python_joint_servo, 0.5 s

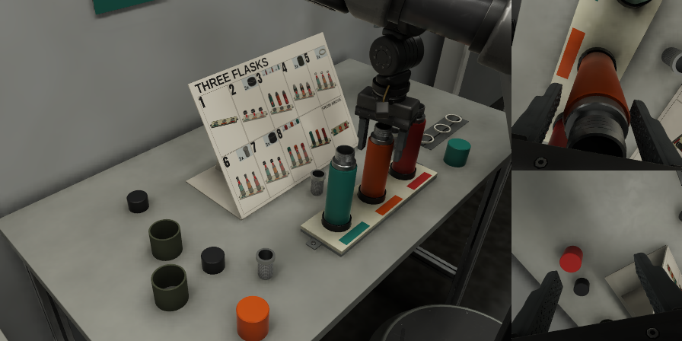R joints 131 53 -126 121 -76 19 108, 437 -381 272, 1 0 -100, -70 71 0, 73. L joints 104 -3 -111 126 -65 -1 110, 336 29 138, 0 0 -100, 96 -28 0, 68. Torso joints 761. Base. Camera 305 910 687, 26 -77 -58, -95 -32 0
right.servo_j([2.291, 0.928, -2.202, 2.117, -1.333, 0.329, 1.884])
right.gripper.move(0.073)
left.servo_j([1.809, -0.045, -1.937, 2.207, -1.128, -0.019, 1.920])
left.gripper.move(0.068)
torso.move(0.761)
base.move(0.000, 0.000, 0.000)

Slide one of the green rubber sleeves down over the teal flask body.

right.servo_j([2.291, 0.927, -2.202, 2.118, -1.333, 0.329, 1.886])
left.servo_j([1.952, 0.020, -1.824, 2.263, -1.151, 0.129, 1.910])
left.gripper.move(0.076)
